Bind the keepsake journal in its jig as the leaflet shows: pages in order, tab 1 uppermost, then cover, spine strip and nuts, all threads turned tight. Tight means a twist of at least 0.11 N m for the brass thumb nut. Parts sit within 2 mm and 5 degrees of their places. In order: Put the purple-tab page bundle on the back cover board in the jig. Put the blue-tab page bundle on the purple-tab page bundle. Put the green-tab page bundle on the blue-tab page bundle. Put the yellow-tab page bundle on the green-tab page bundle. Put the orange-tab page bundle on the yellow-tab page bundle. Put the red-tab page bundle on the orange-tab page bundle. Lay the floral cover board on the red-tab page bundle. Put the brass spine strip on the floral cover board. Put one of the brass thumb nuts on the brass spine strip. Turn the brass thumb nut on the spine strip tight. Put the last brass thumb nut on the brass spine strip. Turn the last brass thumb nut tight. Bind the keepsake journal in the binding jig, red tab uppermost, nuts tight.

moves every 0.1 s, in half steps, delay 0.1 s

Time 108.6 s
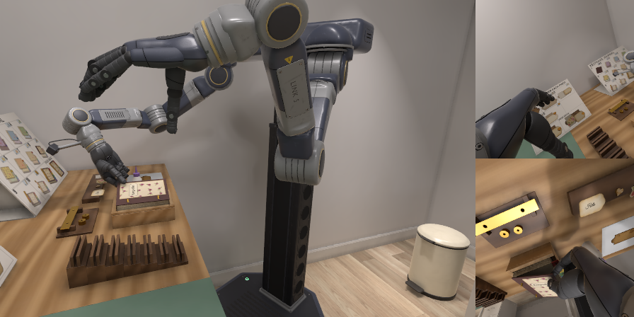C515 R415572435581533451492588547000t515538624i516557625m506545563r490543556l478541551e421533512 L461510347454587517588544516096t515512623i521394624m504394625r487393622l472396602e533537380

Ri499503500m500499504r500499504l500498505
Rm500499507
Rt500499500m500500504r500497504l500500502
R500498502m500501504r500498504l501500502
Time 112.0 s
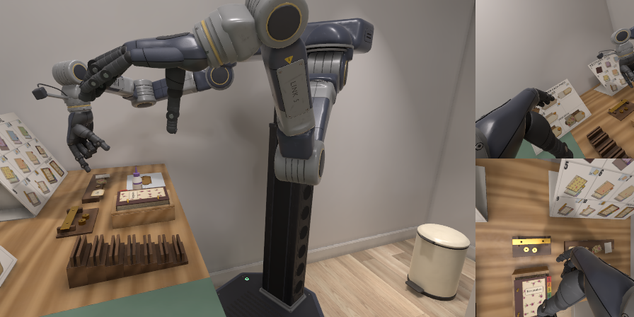C515 R399552431565574482431567526065t515493624i515602625m507544574r490540566l479539559e410508507 L461510347454587517588544516096t515512623i521394624m504394625r487393622l472396602e533537380

hold
R500506496500496506500t500507502i500492502
R498512492500490512500t500515501i500483499
R496516490498486516500t500515500i500484497
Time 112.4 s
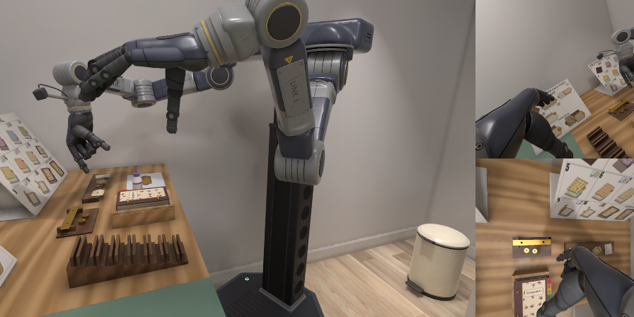C515 R399553430564575484429565525066t515491624i515600625m507544574r490540566l479539559e410509507 L461510347454587517588544516096t515512623i521394624m504394625r487393622l472396602e533537380

R494518488498486520500t500510497i500488491
R492518488498484522500t500508492i501488484
R492520488498484520500t501511485i501489487e498494494
R492520486498484520500t501510485i501490492
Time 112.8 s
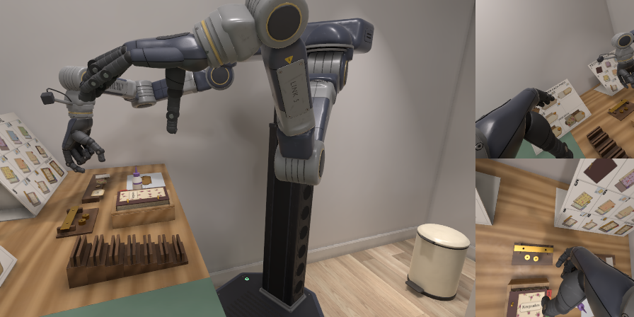C515 R397558428554584490418555515038t515508619i516579612m507544574r490540566l479539559e410509506 L461510347454587517588544516096t515512623i521394624m504394625r487393622l472396602e533537380

R492520488498484522500t501511490i500496498
R494520488498484522500t500508497i500498500
R494520488498484522500t500506498i501493498m500499499r500501499
R494520486498484522500t500500499i500497500m500499500
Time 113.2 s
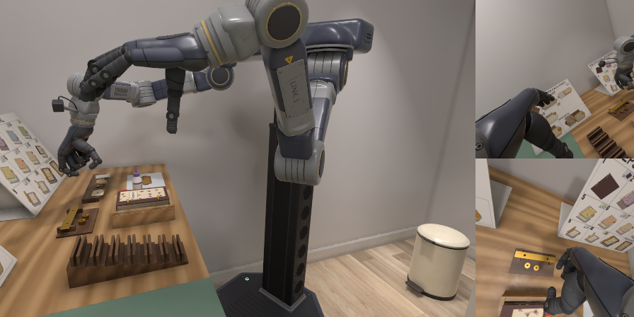C515 R394562425543590494410543505023t516520607i517573608m507544574r490540566l479539559e410509505 L461510347454587517588544516096t515512623i521394624m504394625r487393622l472396602e533538380

R494522486498484522500t501501499
R494522488498484520500t501501500
R494520488498484520500t500502500i500497499
R494520488498484522500t500510498i502489496m500500497r500500498l500501498
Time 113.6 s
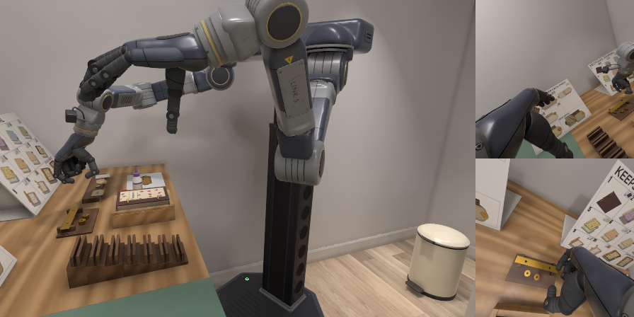C515 R392568422528596497404528492019t517522606i517570608m507543574r490541566l479539559e410510505 L461510347454587517588544516096t515512623i521394624m504394625r487393622l472396602e533538380

R494522488498484522500t500501500i500501500m500501500r500500501l500500501
R494522488498484522500
R492522488498484520500
R492524488498484520500e502504494
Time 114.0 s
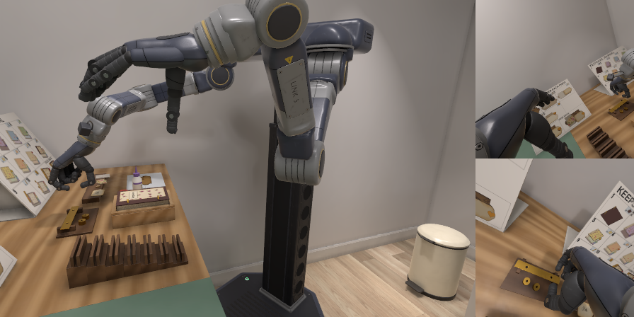C515 R390573419513599499403512480015t517526606i517568607m507544574r490541566l478539559e411512505 L461510347454587517588544516096t515512623i521394624m504394625r487393622l472396602e533538380

R492526488498486518500e502504492
R494528490498488516500
R494530492500490514500
R494528492500492510500
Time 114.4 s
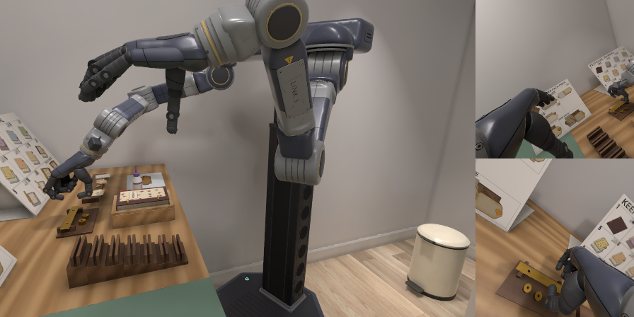C515 R387579416500600498405499469018t517524606i517570607m507544574r490541566l478539560e412514504 L461510347454587517588544516096t515512623i521394624m504394625r487393622l472396602e533537380

R496520494498496508500
R498512498498498504500
R500504500
hold
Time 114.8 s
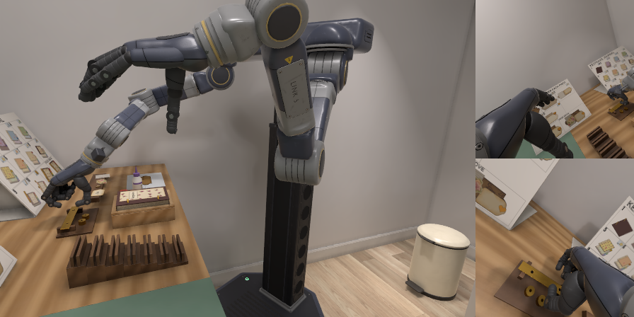C515 R386584415494600498406494465018t517524606i517570607m507544574r490541566l478539560e412516503 L461510347454587517588544516096t515512623i521394624m504394625r487393622l472396602e533537380

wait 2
R502506500
R502512500502500498500
R504518500502500496500
R504520500
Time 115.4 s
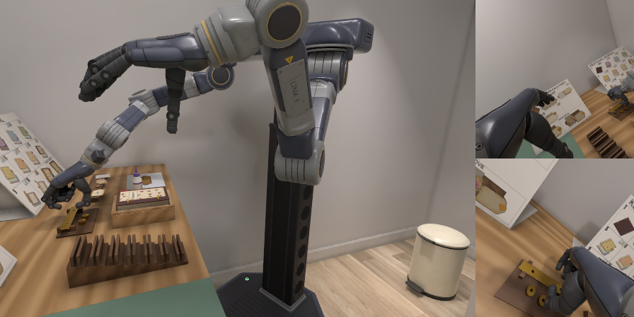C515 R386585415495600498406494465018t517524606i517570607m507544574r490541566l478539560e413517502 L461510347454587517588544516096t515512623i521394624m504394625r487393622l472396602e533537380

R502518500500500498500e502504492
R502516500e500500490
R502512502e502504492
R502510502
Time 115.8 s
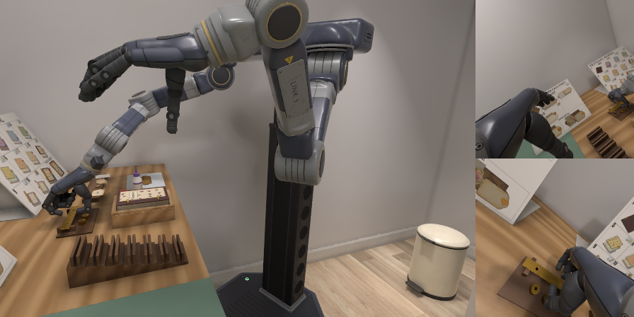C515 R386590414496600499406496465018t517524606i517570607m507544574r490541566l478539560e413518501 L461510347454587517588544516096t515512623i521394624m504394625r487393622l472396602e533538380

hold
hold
hold
Rt500505500i500495500
hold
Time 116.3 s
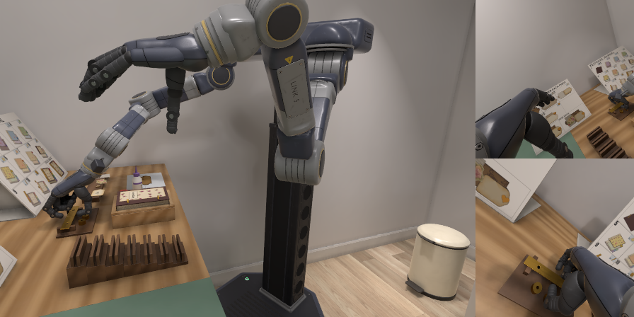C515 R386591414496600499406496465018t517524606i517570607m507544574r490541566l478539560e414519501 L461510347454587517588544516096t515512623i521394624m504394625r487393622l472396602e533537380

hold
Ri501495500
hold
Rt501502500i501495500
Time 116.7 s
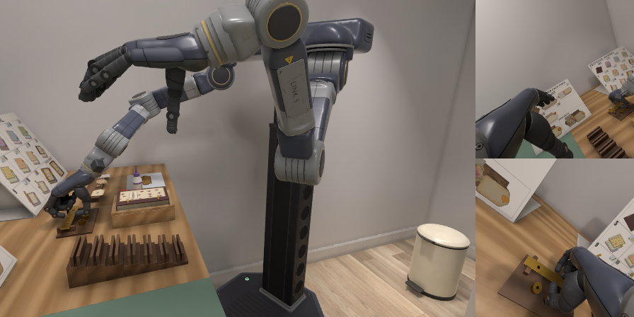C515 R386591414496600499406496465010t517529606i518564607m507544574r490541566l478539560e414519501 L461510347454587517588544516096t515512623i521394624m504394625r487393622l472396602e533537380

Rt500503500i500495500
Rt500503500i500495500
Rt500500499i500498499r500500499l501500499
Rt501503498i501496497m500499498r500500497l501501498
Rt501506497i501494496m500500497l501500497
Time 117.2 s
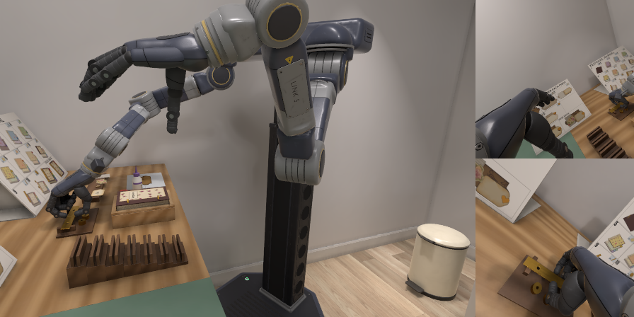C515 R386591414496600499406496465007t517530607i518561608m507544574r490541566l479539559e414519501 L461510347454587517588544516096t515512623i521394624m504394625r487393622l472396602e533537380

Rm500500497r500500497l501500497
Rt500505498m500500497r500500497
Rm500500497r500500497l500500497
R502496500m500500497r500500497
